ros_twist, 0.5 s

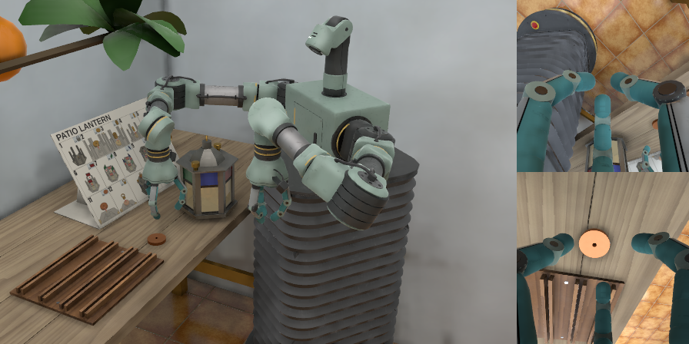R 497 -94 97, -1 0 -100, -38 93 0, 65, tips 0 -41 146, 35 20 146, -35 21 147. L 337 235 209, 0 0 -100, 90 44 0, 19, tips 0 18 146, 15 -9 146, -14 -9 147. Base. Camera 831 1256 854, -38 -82 -43, -91 41 1

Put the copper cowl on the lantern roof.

right_twist: {linear: {x: 0.025, y: 0.013, z: -0.065}, angular: {x: 0.00, y: 0.00, z: 0.19}}
right_gripper: {position: 0.065}
right_thumb: {thumb_x: 0.000, thumb_y: 0.000, thumb_z: 0.000}
right_index: {index_x: 0.000, index_y: 0.000, index_z: 0.000}
right_middle: {middle_x: 0.000, middle_y: 0.000, middle_z: 0.000}
left_twist: {linear: {x: 0.000, y: 0.001, z: 0.000}, angular: {x: 0.00, y: 0.00, z: 0.00}}
left_gripper: {position: 0.019}
left_thumb: {thumb_x: 0.000, thumb_y: 0.000, thumb_z: 0.000}
left_index: {index_x: 0.000, index_y: 0.000, index_z: 0.000}
left_middle: {middle_x: 0.000, middle_y: 0.000, middle_z: 0.000}
cmd_vel: {linear: {x: 0.000, y: 0.000}, angular: {z: 0.000}}
